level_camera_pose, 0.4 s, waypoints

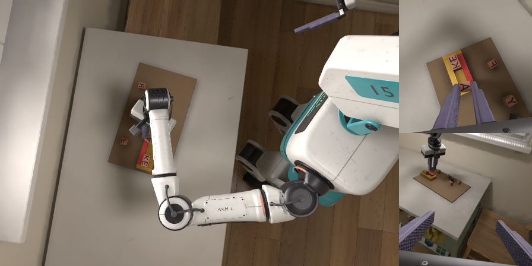R 296 1019 476, -80 57 -19, -24 -1 97, 128. L -143 1200 108, -18 93 -31, -86 0 51, 23. Camera 1302, 2 99 10, 100 -2 0
R574755369420557481476499597128 L464800277482593469414500551023

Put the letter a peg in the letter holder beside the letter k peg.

L462803268490593466404500529000
